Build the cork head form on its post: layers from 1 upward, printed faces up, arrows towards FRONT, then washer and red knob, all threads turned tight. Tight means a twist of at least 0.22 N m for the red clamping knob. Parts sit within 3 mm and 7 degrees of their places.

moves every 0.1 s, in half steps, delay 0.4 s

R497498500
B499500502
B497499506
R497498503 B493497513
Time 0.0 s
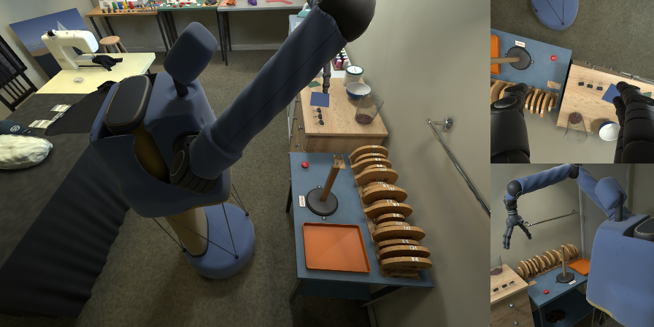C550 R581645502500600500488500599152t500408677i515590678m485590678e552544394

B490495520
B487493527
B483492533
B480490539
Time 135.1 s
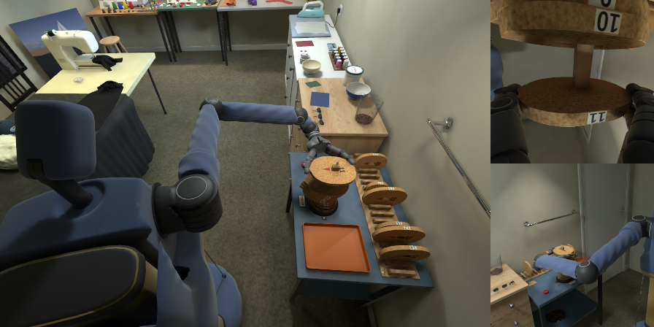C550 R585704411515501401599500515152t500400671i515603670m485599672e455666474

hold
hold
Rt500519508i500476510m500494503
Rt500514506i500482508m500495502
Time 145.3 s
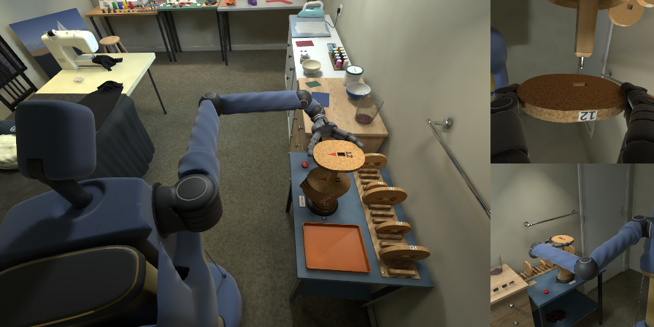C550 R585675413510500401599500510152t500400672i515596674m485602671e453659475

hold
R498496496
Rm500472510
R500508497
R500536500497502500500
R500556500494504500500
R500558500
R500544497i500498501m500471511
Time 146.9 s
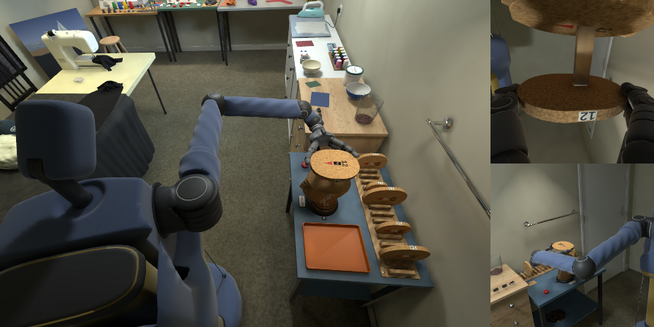C550 R585690414508497400600501508152t500400672i515596674m485602671e457659475

R497500497
R498508496
R498526496i500500499
R498544499
R498556499
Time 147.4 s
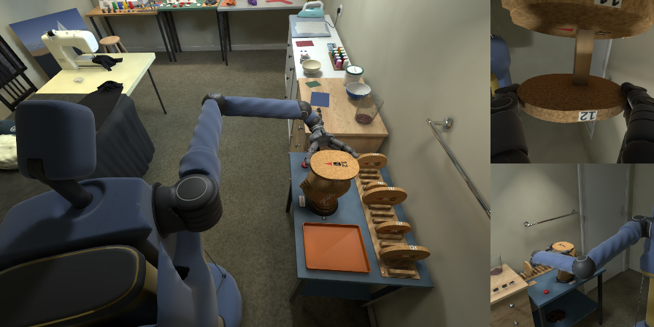C550 R585691414508497400600501508152t500400672i515596674m485602672e457659475

R498562496m500469511
R500560497
R500548497
R497526497
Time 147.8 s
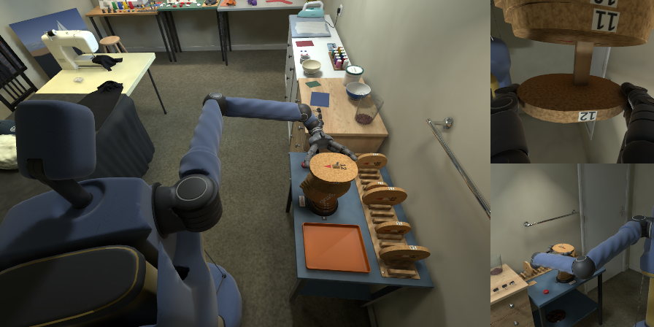C550 R585698414508497400600501508152t500400672i515596674m485602672e460660475

hold
hold
hold
R498498499t500514506m500477509
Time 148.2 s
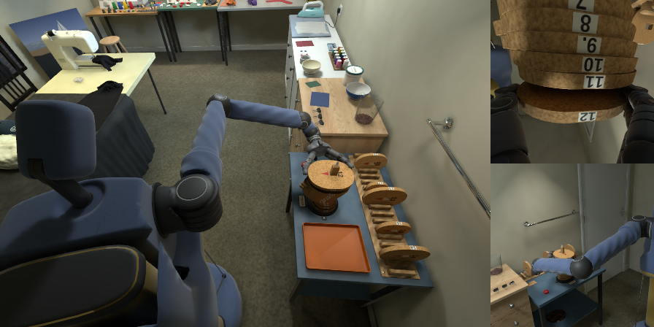C550 R585710414508497400600501508152t500400672i515596673m485602672e463661475

R499498502t500505502m500492504
R499498502t500499499i500501499m500501499
R499498504t500498498i500503498m500502498
R498498506t500497498i500505497m500503498
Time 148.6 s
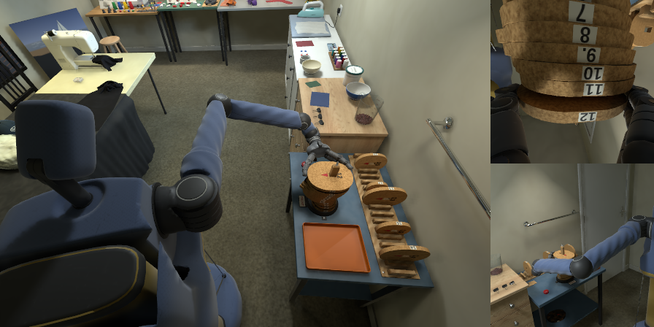C550 R585710414508497400600500508152t500400672i515596673m485602671e463661475

R498498506t500496497i500506496m500504497
R498498506t500491494i500514491m500507494
R498494509i500515490m500505495
R497478516503500500500i500515490m500503497
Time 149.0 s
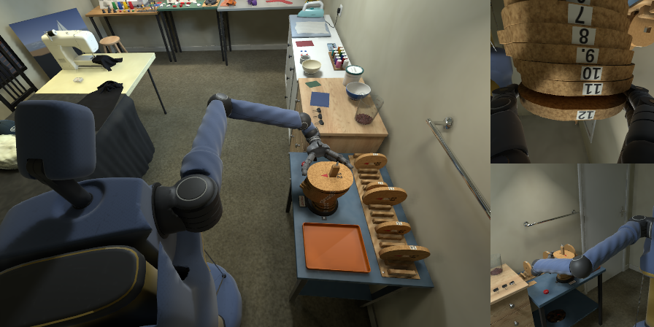C550 R585711415508497400600500508152t500398670i515597672m485605670e464660475

R499458528508500499500i500504498
R513440543517498499500t500499499i500499501
R532432552528498498500
R567446548544498496500
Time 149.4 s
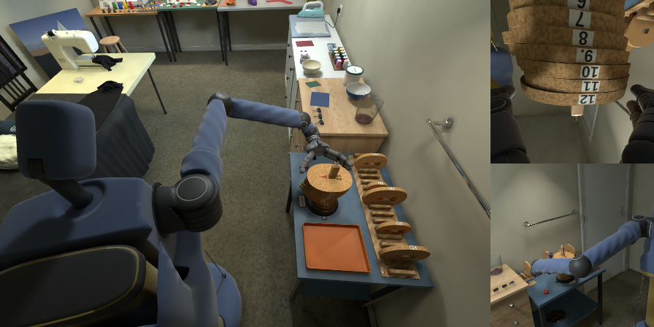C550 R584709418508498400600500508152t500390664i515611664m485610665e463658475

R597466538555498495500
R618484523563496494500
R624490510568496493500
R621496492568500496500
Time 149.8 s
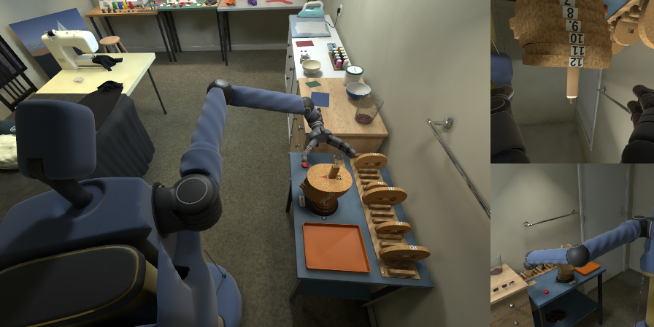C550 R591698428510517402600497509152t500389663i515610664m485610665e470635476

R617500475568502498500
R615510454568504498500
R609516439568504498500e636428415
R598530421568502498500e626452417
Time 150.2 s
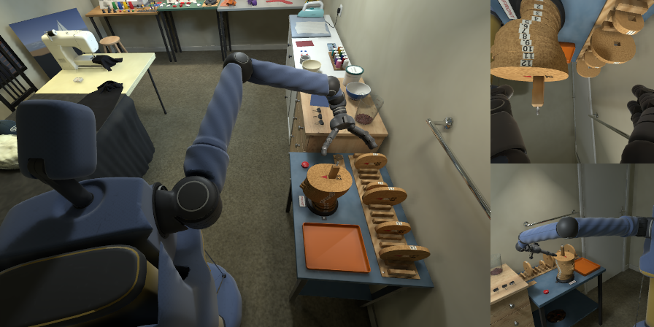C550 R617697432511558420599490507152t500389663i515610665m485610665e495605467

R585544407568500496500e620458411
R564556397565498490500e608466414
R543562397556498485500e593478422
R523556413543498484500
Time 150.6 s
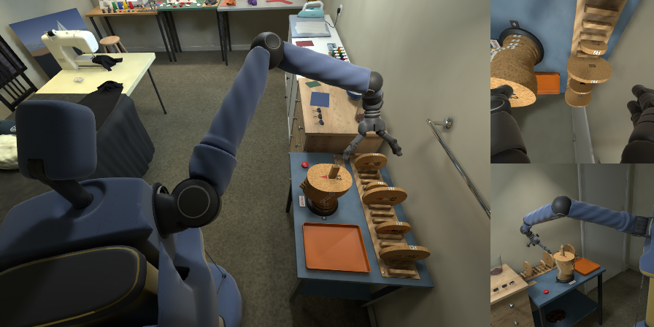C550 R640702422509589454599489499152t500389663i515610665m485610665e521587450

R510542437529498488500
R502522464515500492500
R499508483507500495500
hold
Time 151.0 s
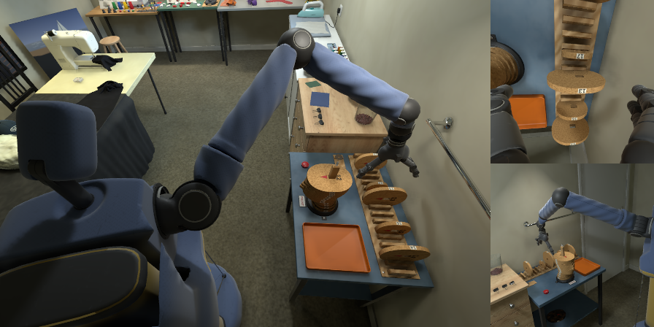C550 R651715404516598492599484494152t500389663i515610665m485610665e539581434

R498496496500500500500
hold
R498498496t500501501i500499501m500498501
R503518497t500502501
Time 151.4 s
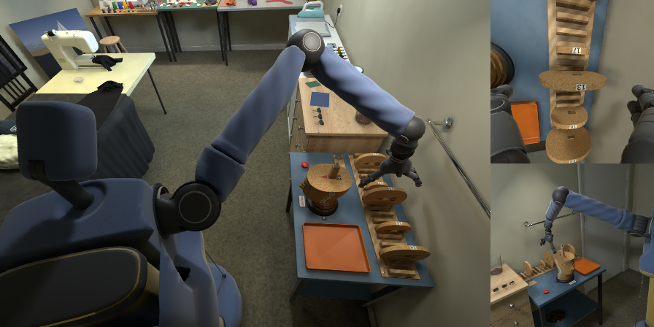C550 R652718400519598499598481493152t500389663i515610665m485610665e542581432

R507544498t500500501m500499500
R514570496t500503502i500497501m500498501e543550490
R517584496t500510506i500492504m500492504e549556487
R512574495t500501501i500499502m500499502e542552489
